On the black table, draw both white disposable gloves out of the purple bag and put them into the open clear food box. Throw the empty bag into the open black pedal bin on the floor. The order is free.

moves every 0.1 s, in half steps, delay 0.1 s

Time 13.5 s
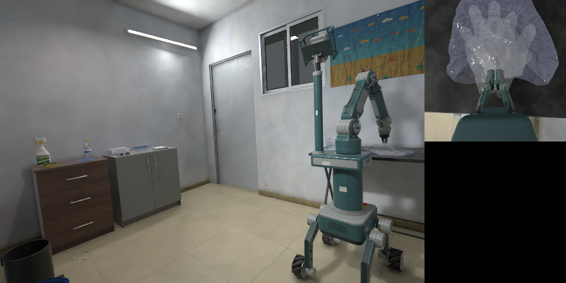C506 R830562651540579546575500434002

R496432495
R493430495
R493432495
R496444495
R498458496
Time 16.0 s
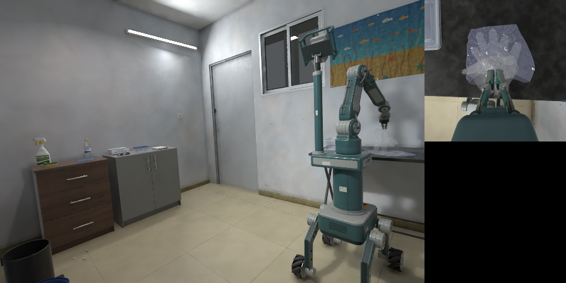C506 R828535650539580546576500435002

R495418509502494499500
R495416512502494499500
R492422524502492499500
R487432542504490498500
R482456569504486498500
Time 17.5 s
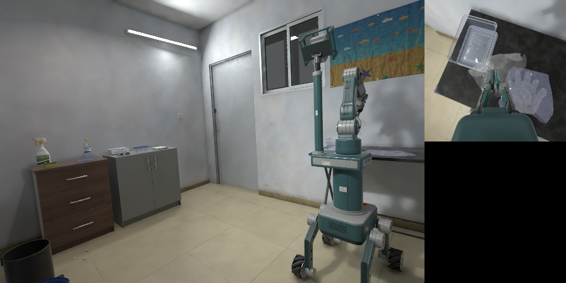C506 R812510706524575562593500464002

R472502603506484499500
R471502601505484497500
R471504601504484498500
R473520591504486498500
R479540579504488498500
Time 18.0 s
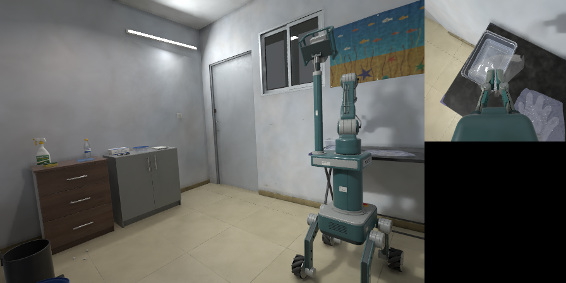C506 R804512734515572568598500478002

R488562548500492500500
R496578520496496502500
R499586503496500502500
R499588498496500500500
R501588497494500501500
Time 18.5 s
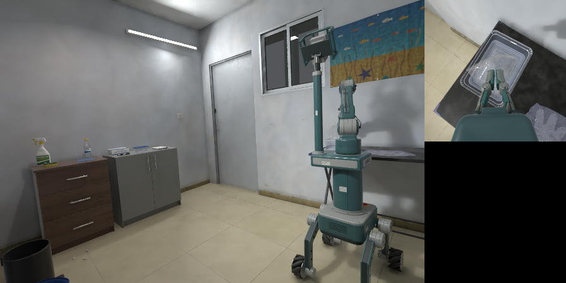C506 R801530746511573567599500484002

R501586497494500501500
R497580499494500501500
R494574501492500502500
R492566502490500503500
R490560503489500501500
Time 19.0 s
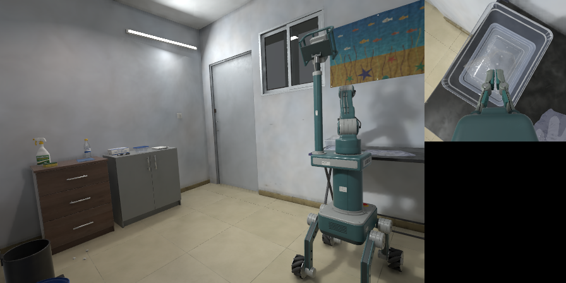C506 R800553747510578562599500484002

R488558503489500501500
R488556503489500501500
R490546503490500503500
R492532502492500502500
R496514500
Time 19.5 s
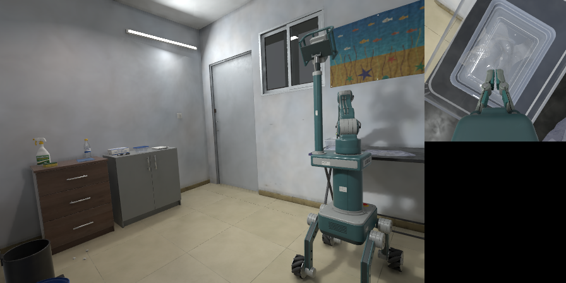C506 R797569748509584554599500484002

hold
R500496496
hold
R501496497
hold
R501496497500500500538
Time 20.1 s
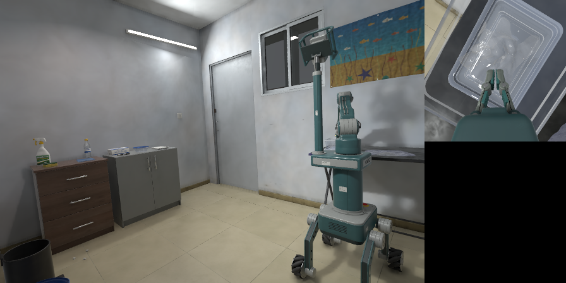C506 R797571748509585552599499484002

hold
hold
hold
hold
hold
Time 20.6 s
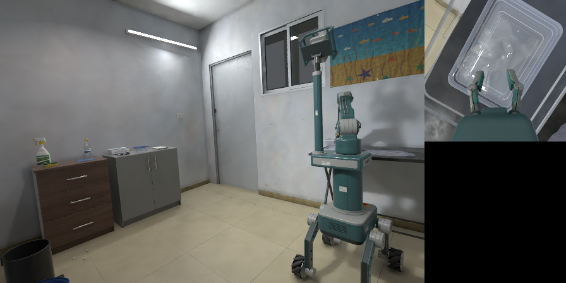C506 R797571748509585552599499484040

R498494496
R501474493502502499500
R503448488503504501508
R506422479503506501500
R509410469502506499509
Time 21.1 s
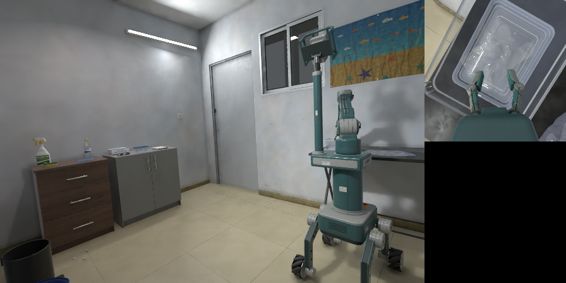C506 R797564747510584553598500482045

R517422445502508499500
R527446422502512499500
R530474407502514499500
R532494402502514499500
R535502398502514499500
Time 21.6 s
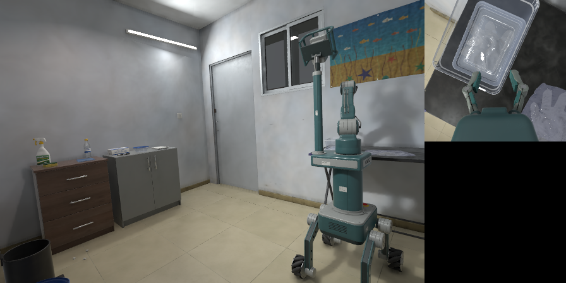C506 R804550729516583553596499473050

R534504397502514499500
R532504397502514499500
R532506397502514499500
R531510400502514499500
R531512400502514499500
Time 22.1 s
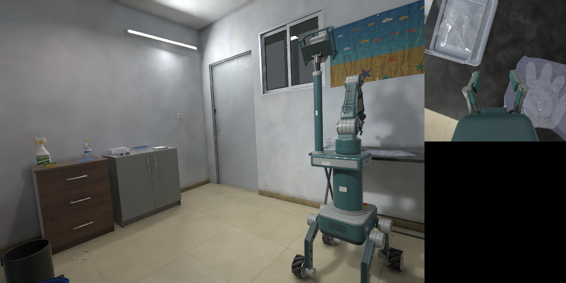C506 R814552700524581553591500459050

R530514398502512499500
R530518398502510499500
R529520399502510499500
R527522400500510500500
R528522402499510498500
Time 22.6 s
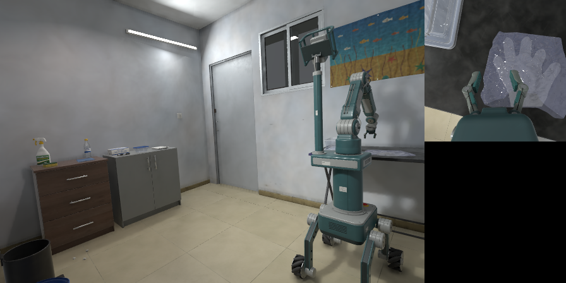C506 R822557675530580552587500451050

R528524402501510497500
R528526402502508499500
R528528406502508499500
R522540427500508500500
R516556450500506500500
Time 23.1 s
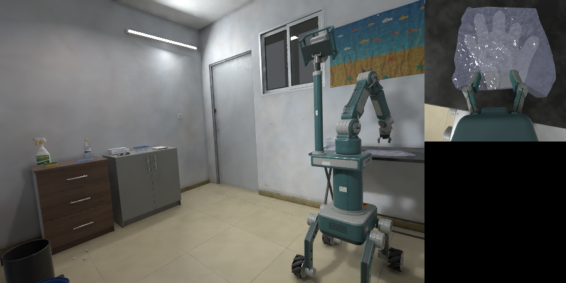C506 R830564650535579551583500444050

R511564477
R506562495
R503552501
R501538502
R501518502
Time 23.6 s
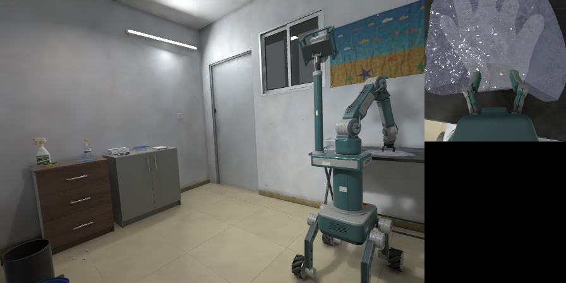C506 R832581646536579550581500442050

hold
hold
hold
R497500499
R496504500
R494506501
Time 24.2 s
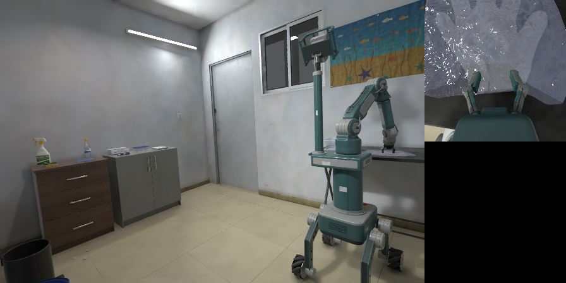C506 R833583647536579550581500442050

R494508501
R496508500
R498508501
R500506500
R499506498
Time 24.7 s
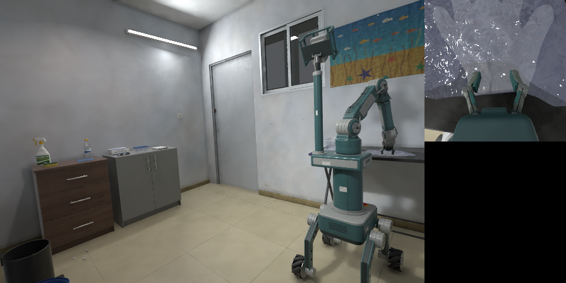C506 R832586647536579550581500442050

R499508498
R499498498
hold
hold
hold
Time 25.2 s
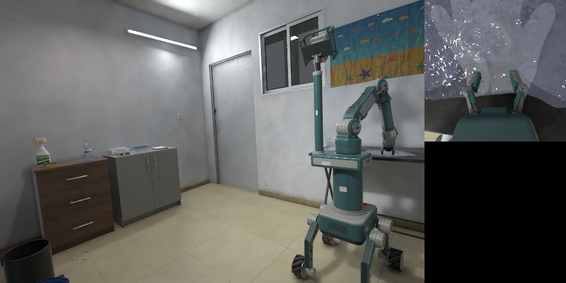C506 R832586647536579550581500442050

hold
hold
R497498499500500500463
hold
hold
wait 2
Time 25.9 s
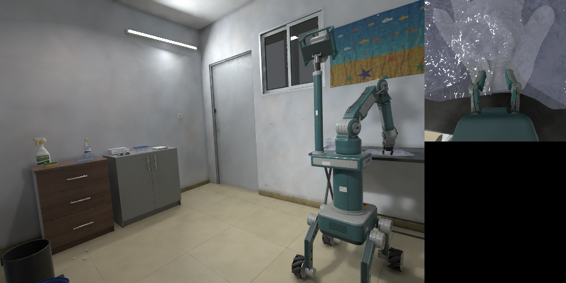C506 R832585647536578551581500442018

hold
hold
R497500499
R497494499
R500492500
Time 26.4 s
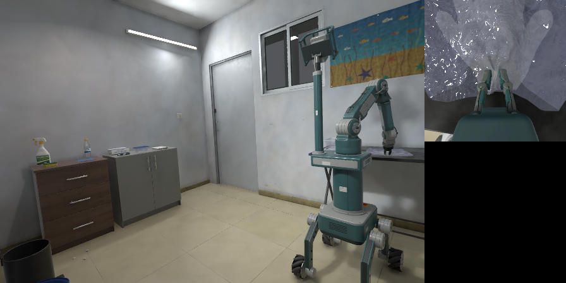C506 R832585647536578551581500442013

hold
hold
R499496498500500500493
R499496498500500500493
R497496499500500500495
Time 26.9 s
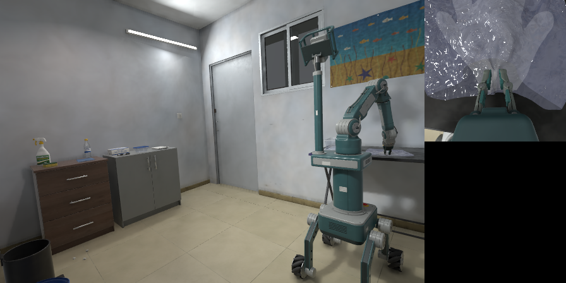C506 R832585647536579550581500442011

R497496499
hold
R499498498500500500495
hold
hold
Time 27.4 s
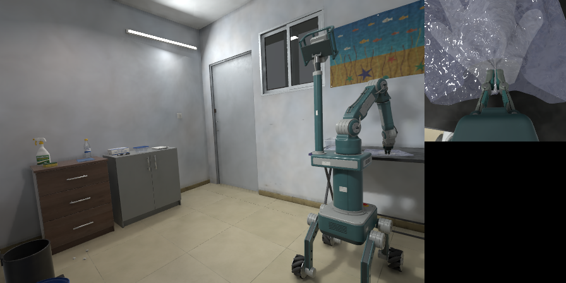C506 R832585647535579550581500442002

hold
R496488495
R491474487498500501500
R486456480496500502500
R482444477496500502500
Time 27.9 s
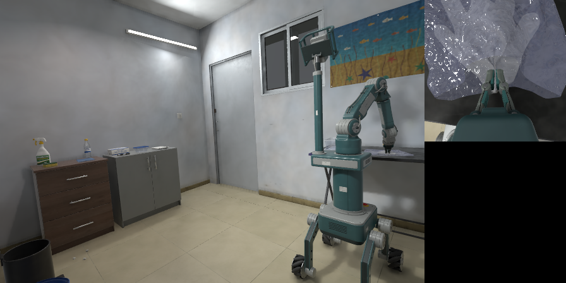C506 R831581645535579550581500442002

R486432480496500502500
R491428487
R495426494
R496426497
R498426496
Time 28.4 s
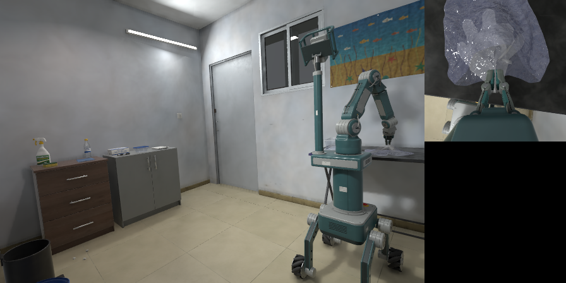C506 R828563642534581548582500442002

R498426496
R498424496
R496424497
R496434497
R498448496
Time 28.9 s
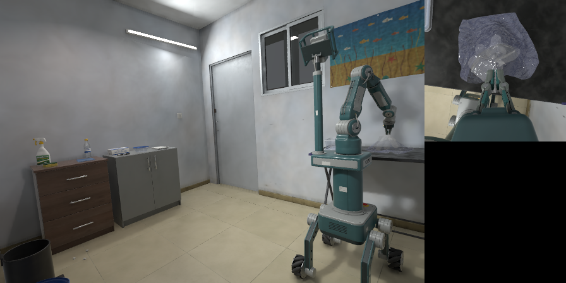C506 R827543641534581548582500442002

R498466496
R499484498502500499500
hold
hold
hold
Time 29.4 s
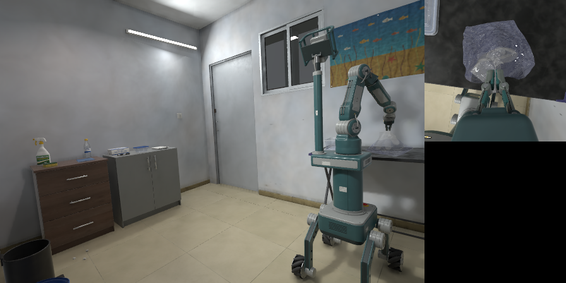C506 R827539641534581548582500442002

hold
hold
hold
hold
hold
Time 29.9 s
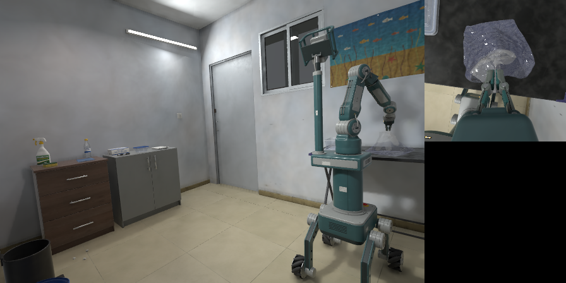C506 R827539641534581548582500442002

hold
hold
hold
hold
hold
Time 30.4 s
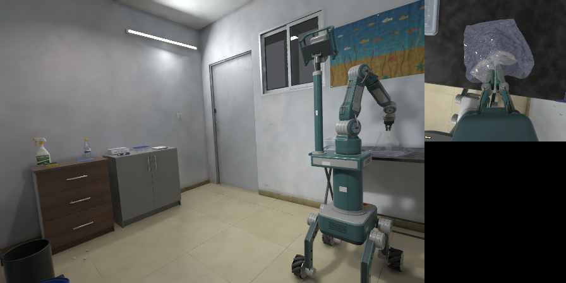C506 R827539641534581548582500442002

hold
hold
R498478501
R497458504500498500500
R495438509502496499500
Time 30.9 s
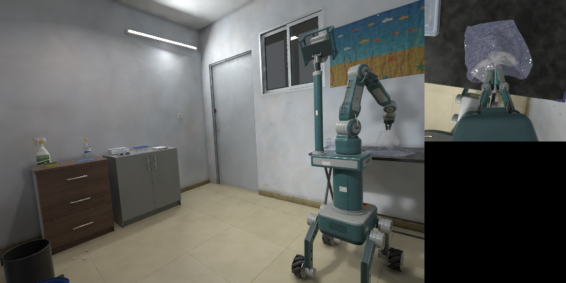C506 R827536641534581548582500442002

R496426511502496499500
R496420511502496499500
R495420512502494499500
R493424521502492499500
R490430538504492500500
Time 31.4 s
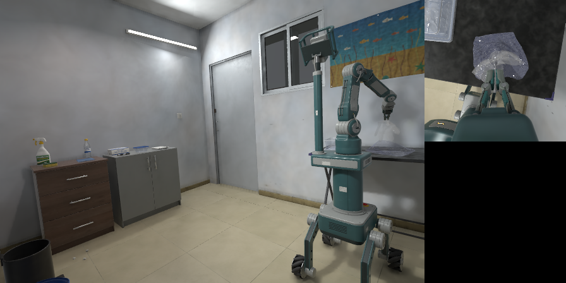C506 R826517644533580551584500446002

R483452566504490500500
R479476588504488498500
R476494601504488498500
R476500601505488497500
R476502601505488497500
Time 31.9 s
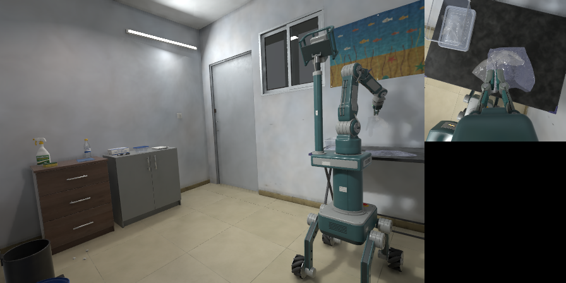C506 R821509666528578555589500454002

R474502602506488499500
R474502602506488499500
R476502601505488497500
R477504603504488498500
R476502601504490498500
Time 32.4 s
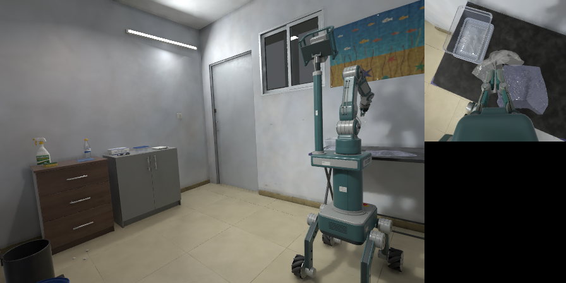C506 R814510693523576561594500465002

R476502601506488499500
R476502601506488499500
R476502601505488497500
R475502599505488497500
R475502599505488497500
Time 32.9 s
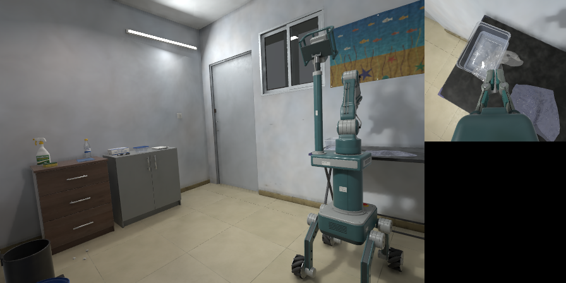C506 R807512721517573566597500475002

R477506598504488500500
R479522588504490500500
R484544572502492499500
R490564543499494498500
R497578517496498500500
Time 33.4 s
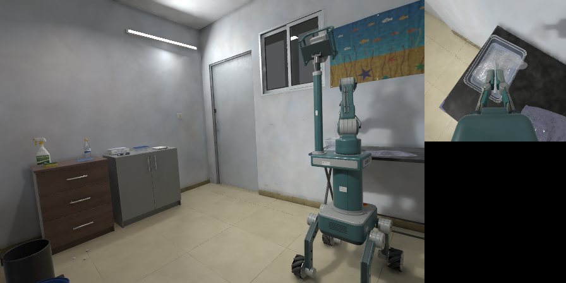C506 R801519745511572568599500484002

R500586500
R500586496496500502500
R500584496494500501500
R501584497494500501500
R497580499494500501500
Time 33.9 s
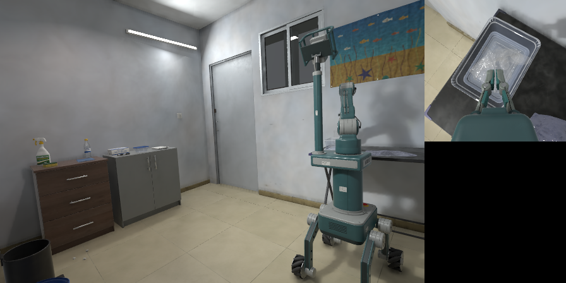C506 R801545746510576564599500484002

R495574498492500502500
R491564500489500501500
R492558502489500501500
R490556503490500503500
R490556503488500503500
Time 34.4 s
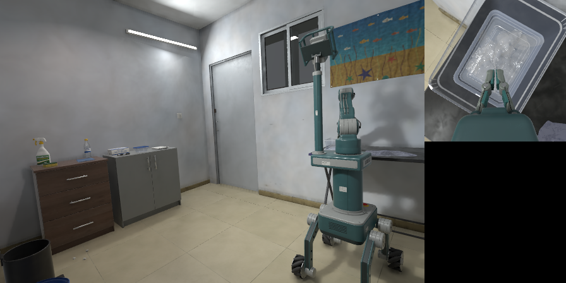C506 R799562747509581558599500484002

R492544502490500503500
R493532499494500501500
R496514497
hold
R499496498
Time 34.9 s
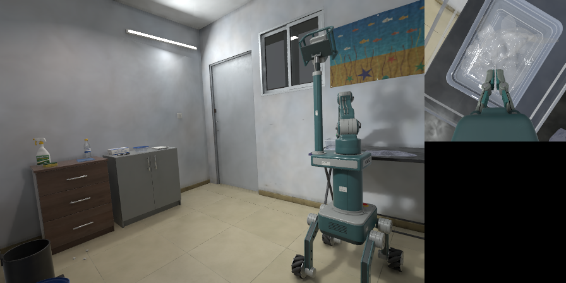C506 R798572747508585552599500484002

R499496498
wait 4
R501496497500500500538
hold
hold
hold
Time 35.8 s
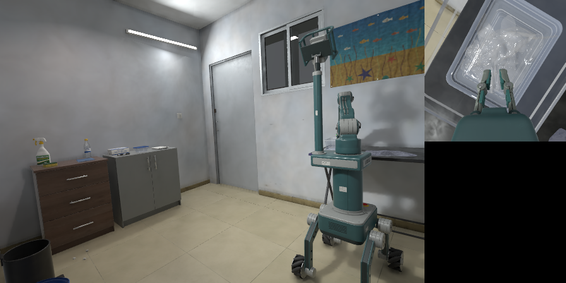C506 R798572747508585552599500484023

hold
hold
R498492496500500500503
R501472493500502500500
R503448488500504500507
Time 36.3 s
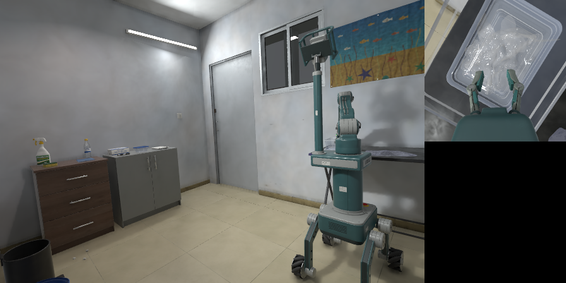C506 R798571747508585552599500484043

R506422479502504499500
R507408468502504499500
R515420444502508499500
R521444421502512499500
R527472405502512499500
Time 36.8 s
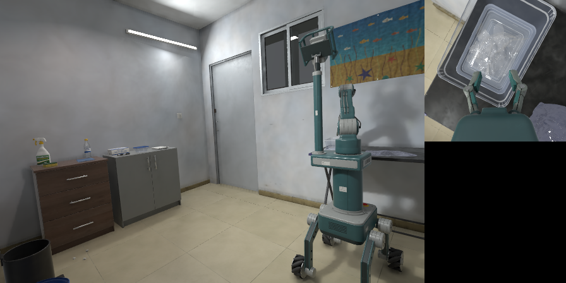C506 R801552738512584553598499478048

R528492397502512499503
R528504393502512499500
R528504393502512499500
R529504395502514499500
R529506395502514499500
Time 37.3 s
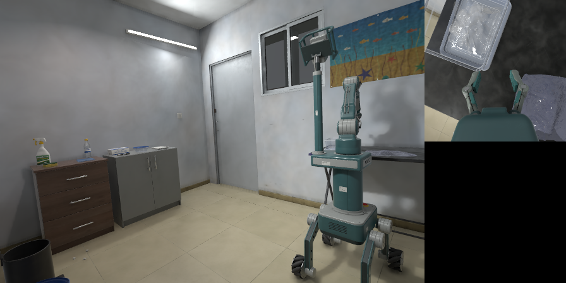C506 R808551710519583553594499467051

R529510395502512499500
R526512394500512500500
R524516395500510500500
R525518396502508499500
R525522396502508499500
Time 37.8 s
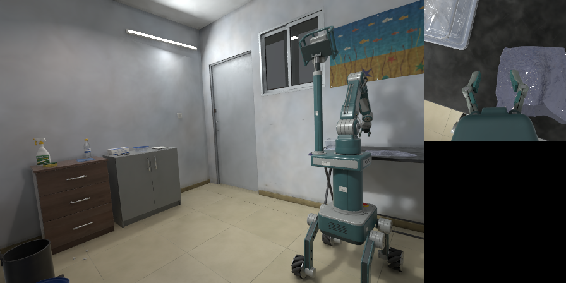C506 R816554683525581553590500457051

R523522397500508500500
R524524399499508498500
R524526399499508498500
R524528399500508500500
R523528402502508499500
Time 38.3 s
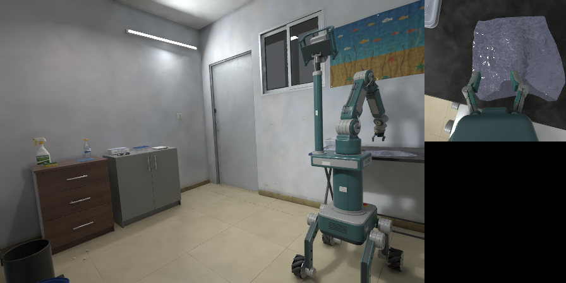C506 R824562653530580551587500450051

R519542420502508499500
R516556446
R509566473
R505564493500502500500
R504554503
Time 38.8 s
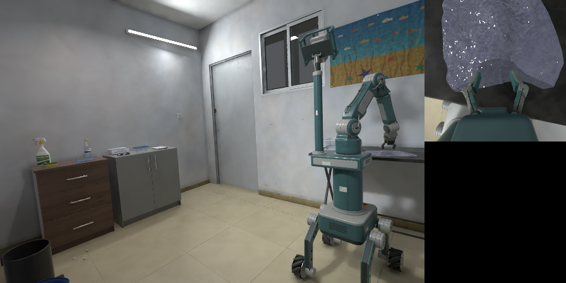C506 R828576641532580551585500447051

R502538504
R498520501
hold
hold
hold
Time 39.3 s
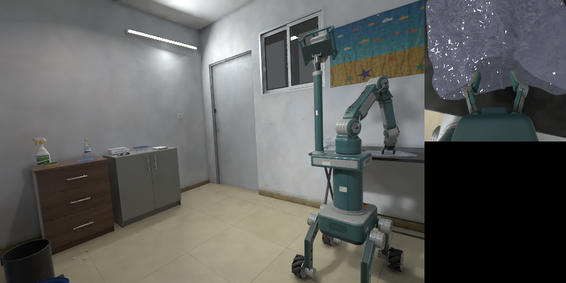C506 R829583641533580551584500446051

R498498501
R500500500
R501502502
R501502502
R498504501
R499506498
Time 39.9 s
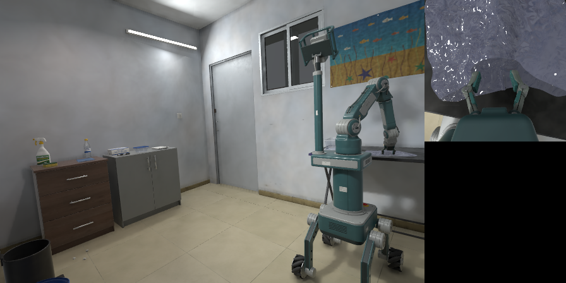C506 R829584642533580551584500446051

R499508498
R499506498
R497506499
R497506499
R499496498500500500497
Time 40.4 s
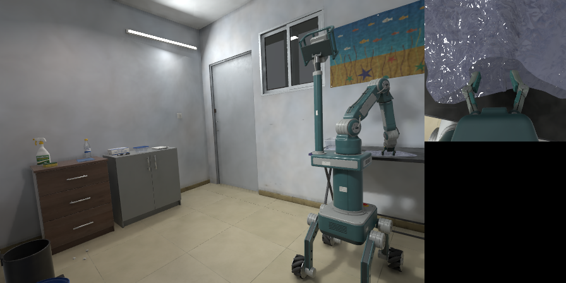C506 R829586642533579551584500446051

R499496498498500501508
hold
hold
hold
hold
R497498499500500500490
